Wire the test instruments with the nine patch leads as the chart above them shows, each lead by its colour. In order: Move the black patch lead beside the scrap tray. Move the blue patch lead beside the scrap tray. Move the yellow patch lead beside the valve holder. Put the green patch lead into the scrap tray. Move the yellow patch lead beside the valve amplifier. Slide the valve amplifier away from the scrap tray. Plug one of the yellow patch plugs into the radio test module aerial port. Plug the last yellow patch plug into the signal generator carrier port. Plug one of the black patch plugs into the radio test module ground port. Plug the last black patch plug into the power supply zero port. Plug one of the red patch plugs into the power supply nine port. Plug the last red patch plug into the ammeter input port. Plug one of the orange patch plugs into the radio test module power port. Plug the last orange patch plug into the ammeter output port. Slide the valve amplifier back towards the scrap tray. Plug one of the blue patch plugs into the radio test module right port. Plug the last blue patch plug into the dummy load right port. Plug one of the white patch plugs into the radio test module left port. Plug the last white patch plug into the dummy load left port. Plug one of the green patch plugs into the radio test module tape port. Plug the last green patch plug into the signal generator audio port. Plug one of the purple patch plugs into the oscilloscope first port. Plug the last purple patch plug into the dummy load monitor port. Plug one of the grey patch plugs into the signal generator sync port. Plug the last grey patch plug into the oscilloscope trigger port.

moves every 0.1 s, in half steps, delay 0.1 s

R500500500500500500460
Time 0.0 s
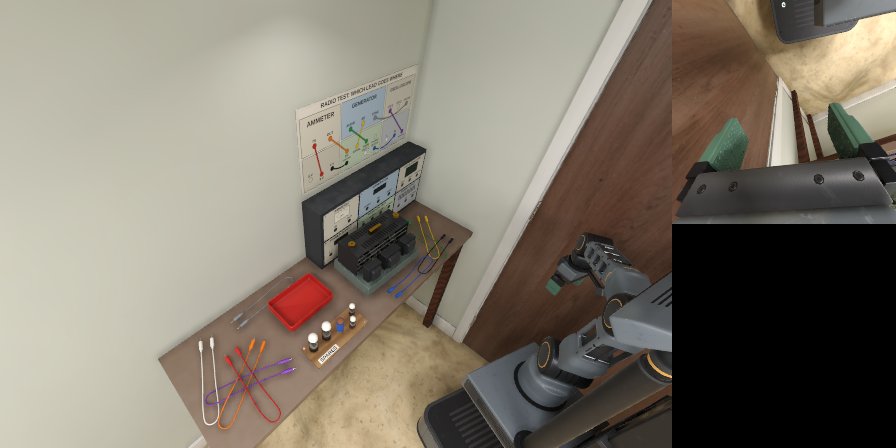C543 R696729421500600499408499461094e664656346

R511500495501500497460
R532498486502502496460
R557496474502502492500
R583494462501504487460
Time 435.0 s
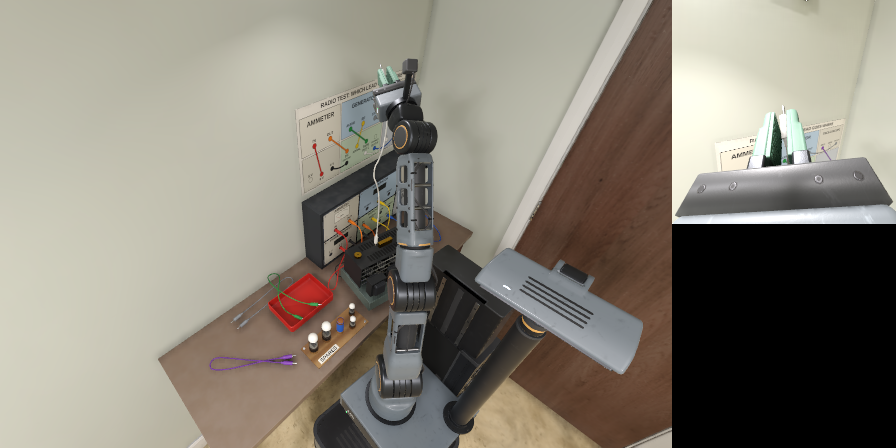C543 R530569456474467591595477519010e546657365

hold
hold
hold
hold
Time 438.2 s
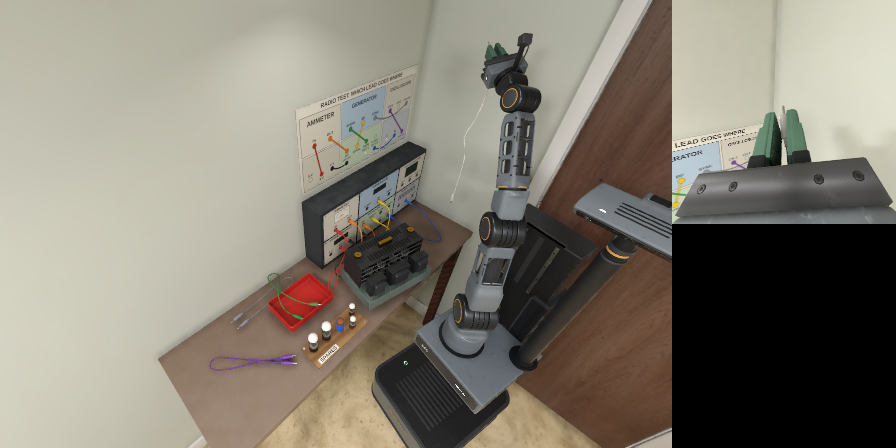C543 R612569508484467593597477508010e618657417

hold
hold
hold
hold
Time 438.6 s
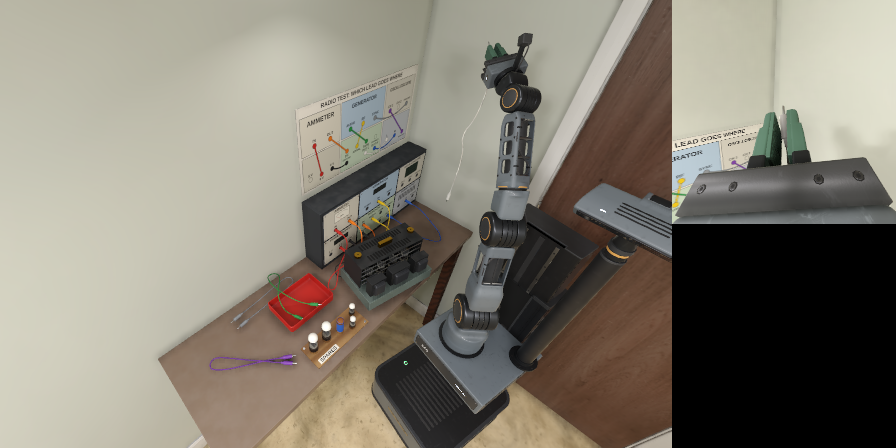C543 R612569508484467593597477508010e618657416

hold
hold
hold
hold
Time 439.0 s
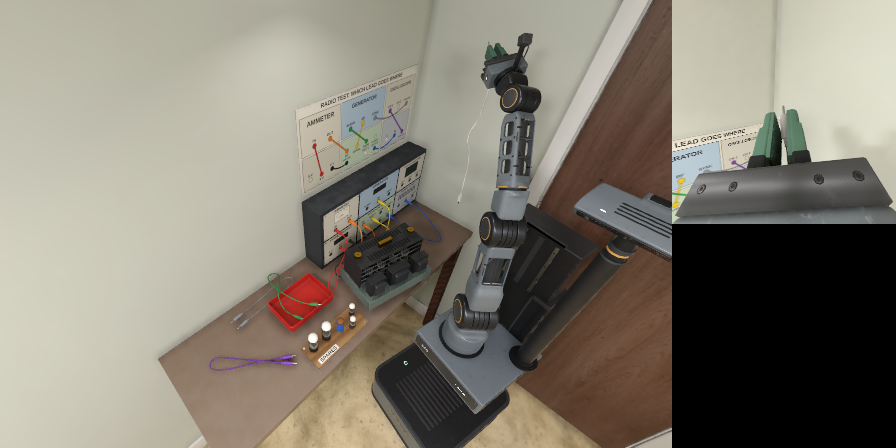C543 R612569508484467593597477508010e618657416

hold
hold
hold
hold
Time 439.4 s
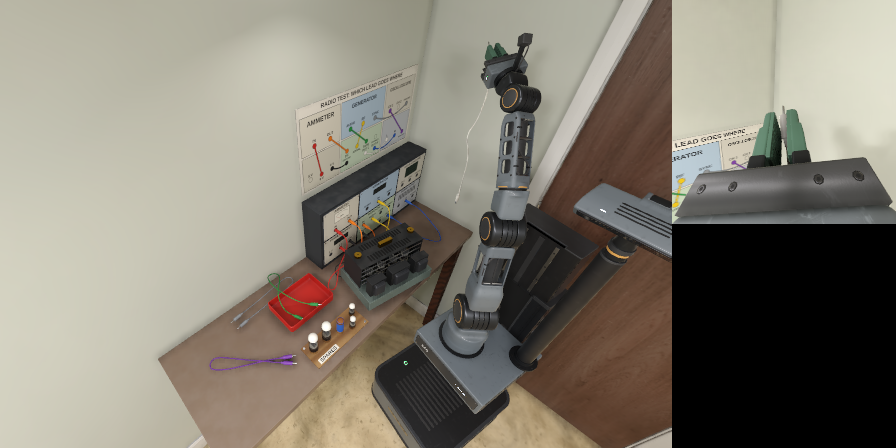C543 R612569508484467593597477508010e618657416

hold
hold
hold
hold
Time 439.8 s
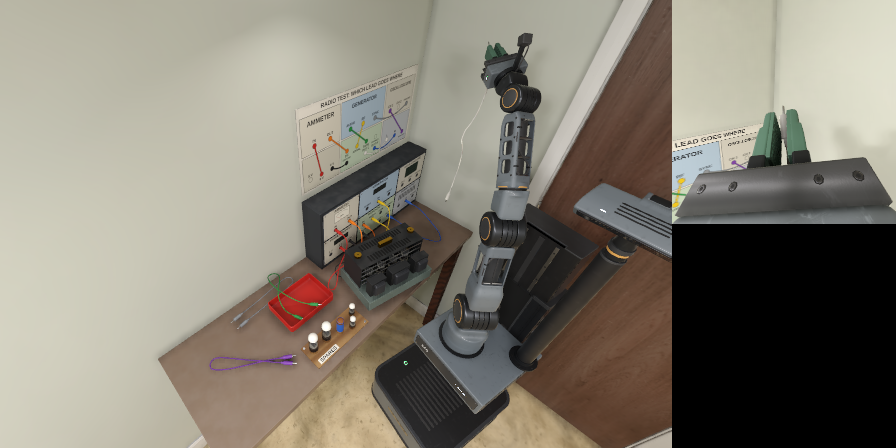C543 R612569508484467593597477508010e618657416

hold
hold
hold
hold
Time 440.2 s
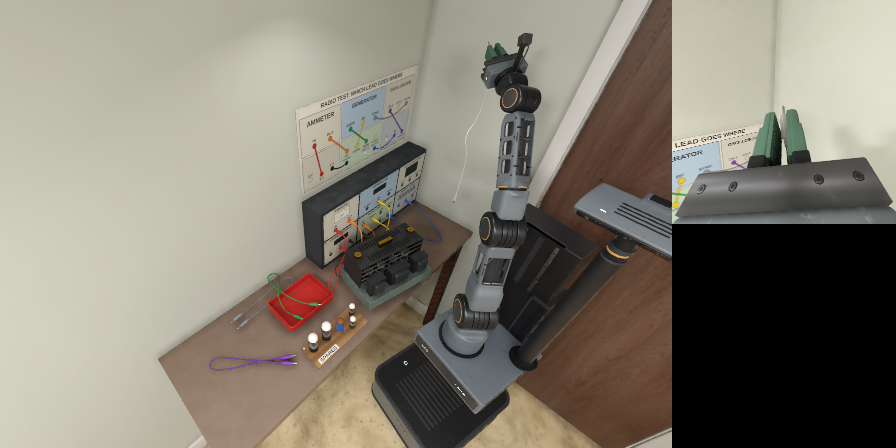C543 R612569508484467593597477508010e618657416

hold
hold
hold
hold
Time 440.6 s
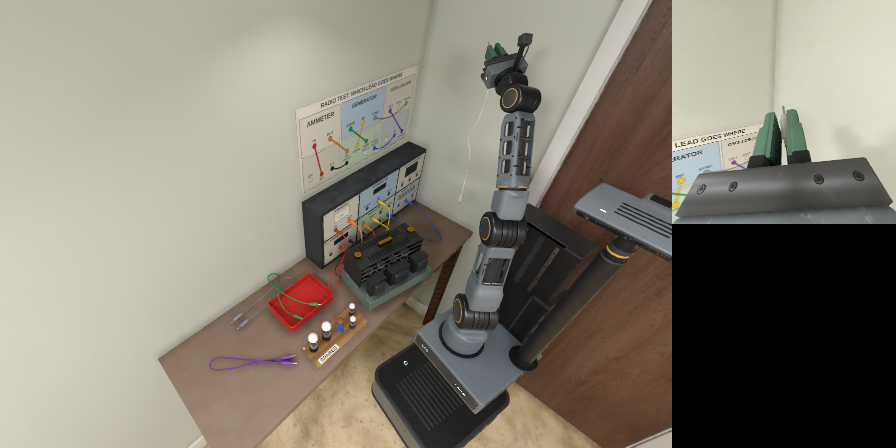C543 R612569508484467593597477508010e618657416

hold
hold
hold
hold
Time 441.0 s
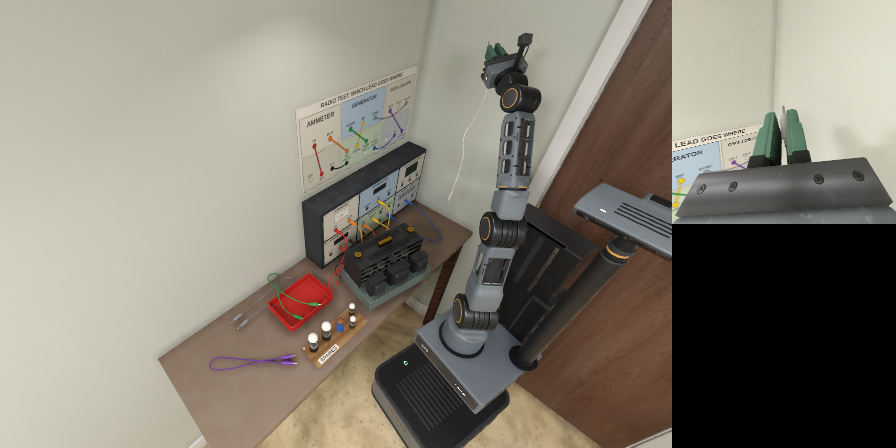C543 R612569508484467593597477508010e618657416

hold
hold
hold
hold
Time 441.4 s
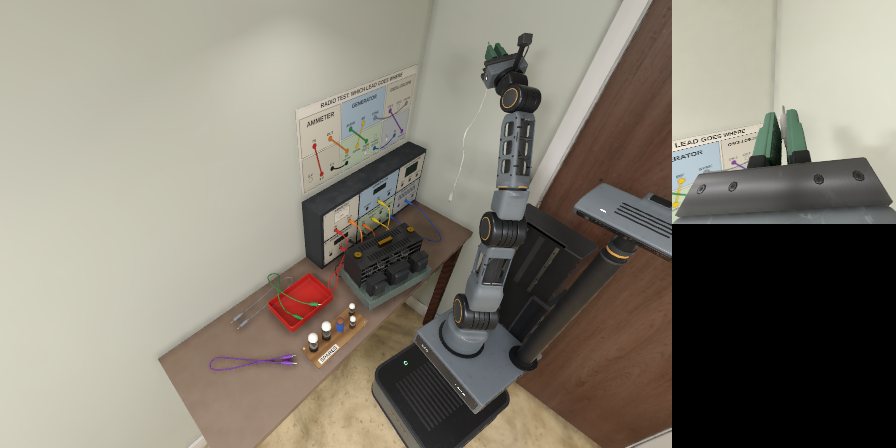C543 R612569508484467593597477508010e618657416

hold
hold
hold
hold
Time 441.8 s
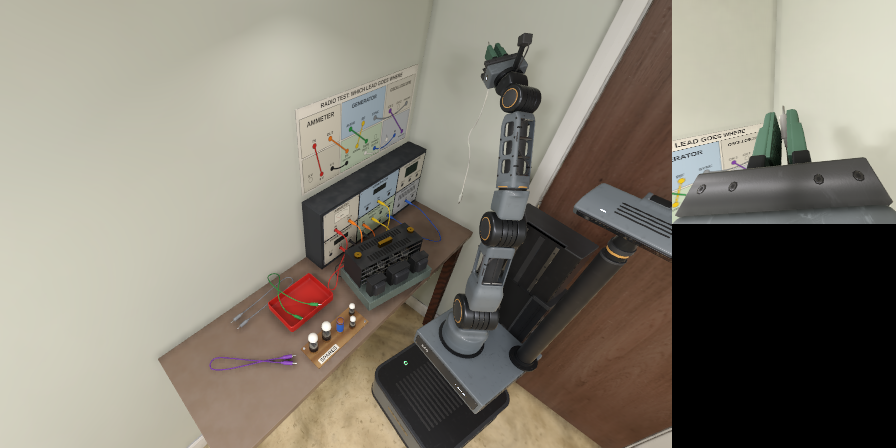C543 R612569508484467593597477508010e618657416

hold
hold
hold
hold
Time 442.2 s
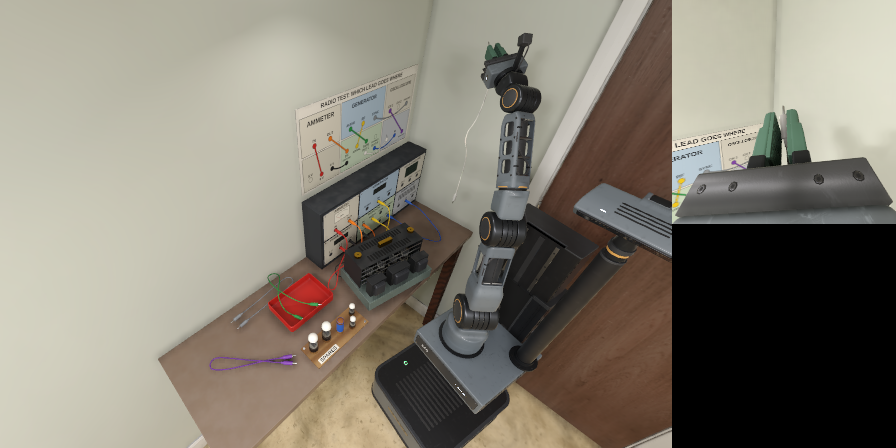C543 R612569508484467593597477508010e618657416

hold
hold
hold
hold
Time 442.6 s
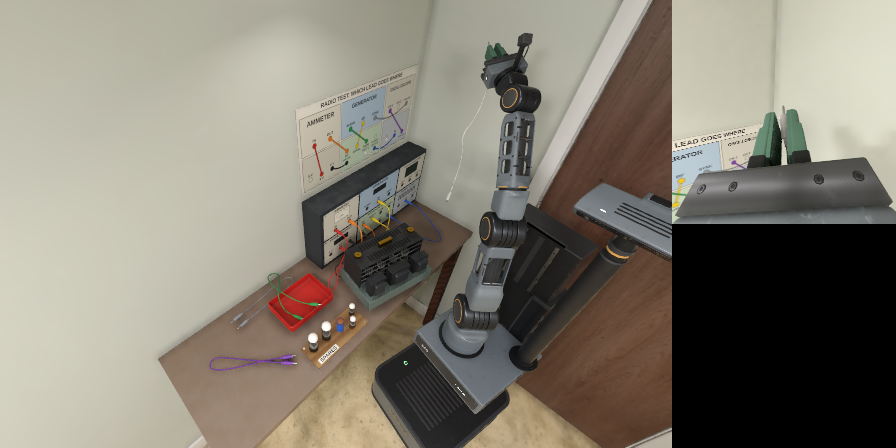C543 R612569508484467593597477508010e618657416

hold
hold
hold
hold
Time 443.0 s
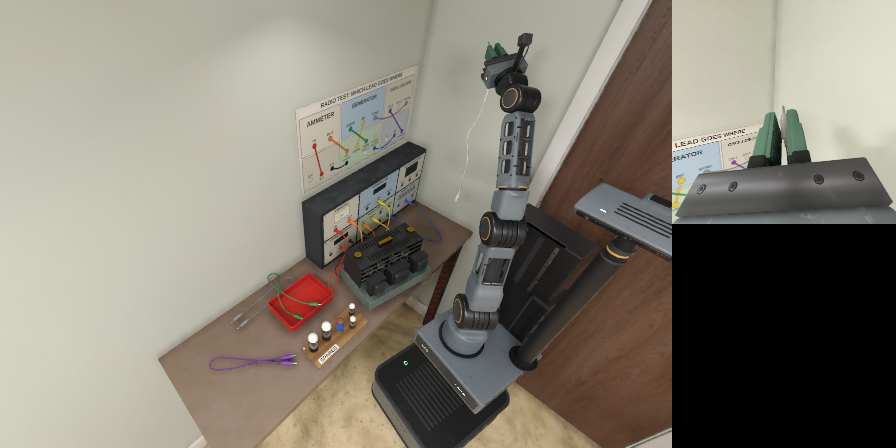C543 R612569508484467593597477508010e618657416

hold
hold
hold
hold
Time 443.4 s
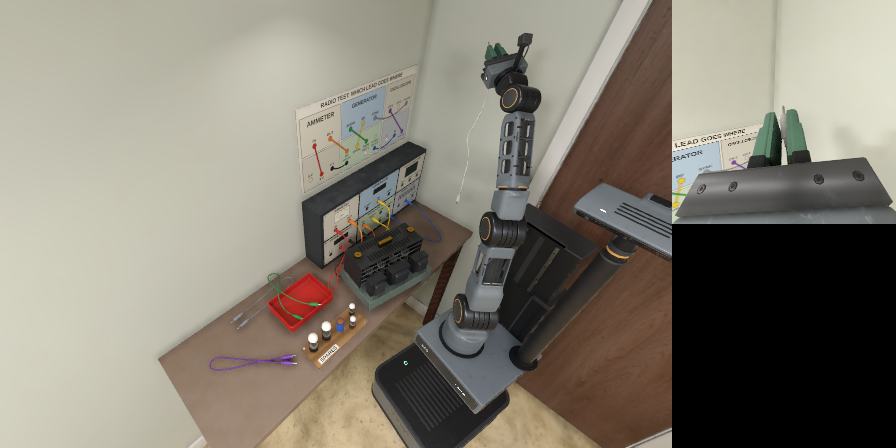C543 R612569508484467593597477508010e618657416

hold
hold
hold
hold
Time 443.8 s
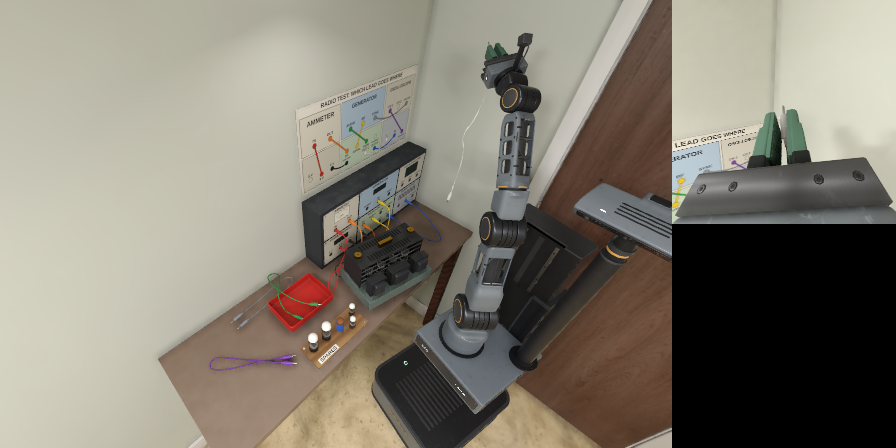C543 R612569508484467593597477508010e618657416

hold
hold
hold
hold
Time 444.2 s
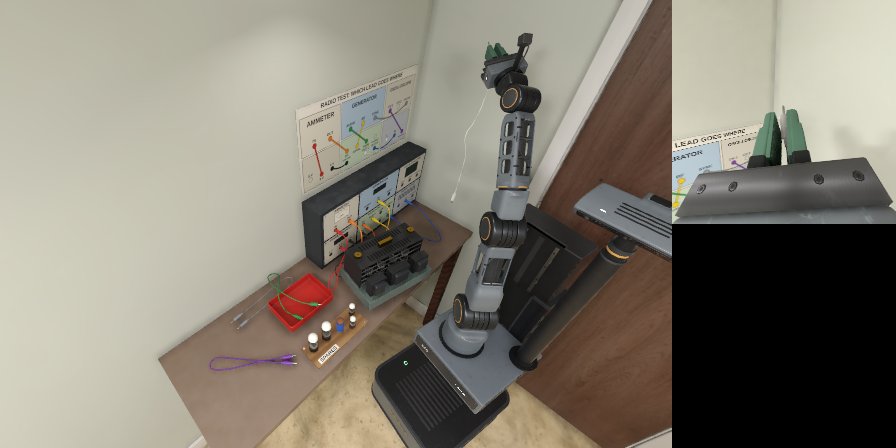C543 R612569508484467593597477508010e618657416

hold
hold
hold
R506520508492504498500
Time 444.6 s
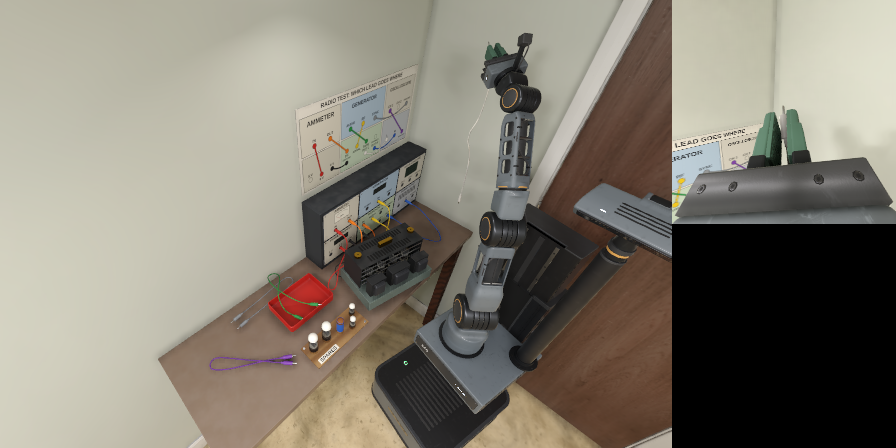C543 R612569508484467593597477508010e618657416

R512540521482508495500
R520560537479516490500
R529572551480522487500
R534578559482524483500
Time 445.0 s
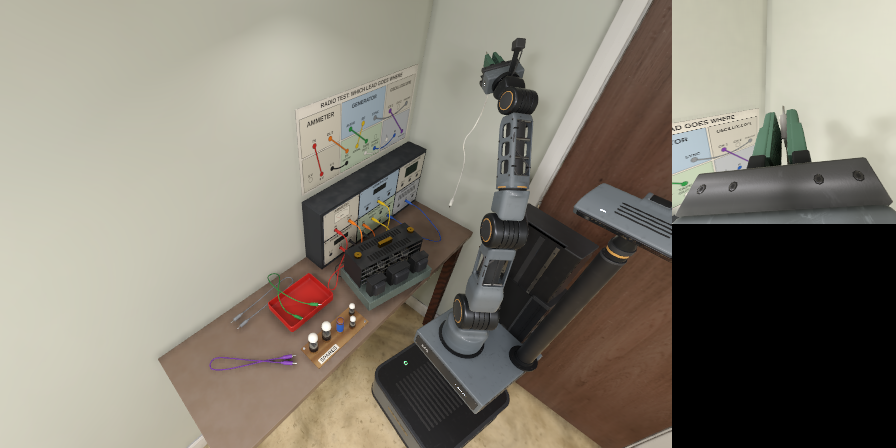C543 R616580515493480598596472502010e617656414

R539576558483524482500
R542574553487526480500
R541568545490526478500
R536568533487522477500
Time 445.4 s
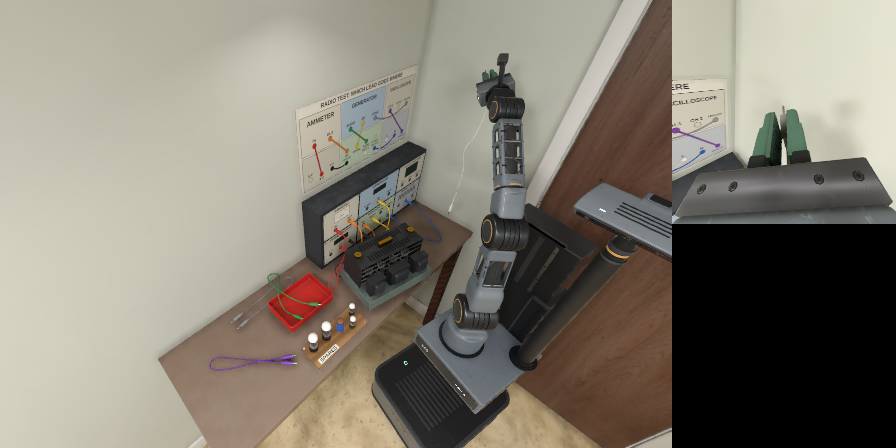C543 R625595526508490599590458488010e617656412

R528570527483518478500
R521570525483514478500
R517568525486512476500
R516564528491510475500
